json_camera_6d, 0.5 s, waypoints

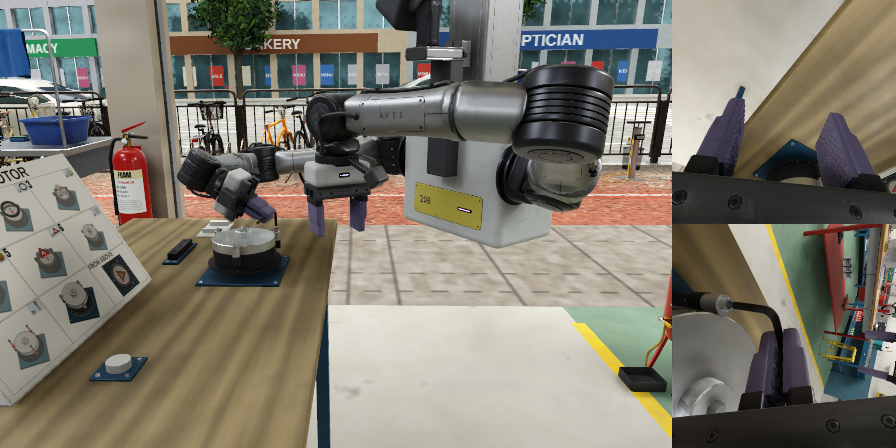R -147 -21 1068, 83 54 -11, 47 -80 -38, 4. L 3 1 837, 1 96 27, -91 12 -39, 60. Base. Camera 399, -1 -96 -27
{"right": {"position": [-0.147, -0.021, 1.068], "rotation": [0.293, -0.264, 0.919, 0.468, -0.799, -0.378], "gripper": 0.004}, "left": {"position": [0.003, 0.001, 0.837], "rotation": [0.404, 0.248, -0.880, -0.915, 0.117, -0.387], "gripper": 0.060}, "base": [0.000, 0.000, 0.000]}

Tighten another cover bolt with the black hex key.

{"right": {"position": [-0.155, -0.022, 1.072], "rotation": [0.541, -0.226, 0.810, 0.419, -0.763, -0.492], "gripper": 0.000}, "left": {"position": [0.002, 0.001, 0.837], "rotation": [0.405, 0.248, -0.880, -0.914, 0.117, -0.387], "gripper": 0.060}, "base": [0.000, 0.000, 0.000]}
